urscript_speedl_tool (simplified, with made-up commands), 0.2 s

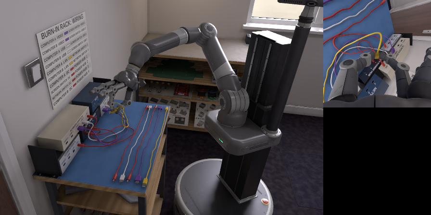R -188 607 977, -37 72 -59, -55 -68 -49, 7, tips 0 -16 175, 30 126 155, 0 14 177, -30 126 155. Base. Camera 756, 1 52 85, 100 -3 0

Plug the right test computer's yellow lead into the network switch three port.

speedl(in_tool([-0.021, 0.007, 0.014, -0.49, -0.37, 0.05]), a=5)
rq_move(255)
set_thumb([0.000, 0.000, 0.000])
set_index([0.000, 0.000, 0.000])
set_middle([0.000, 0.000, 0.000])
set_ring([0.000, 0.000, 0.000])
set_base([0.000, 0.000, 0.00])
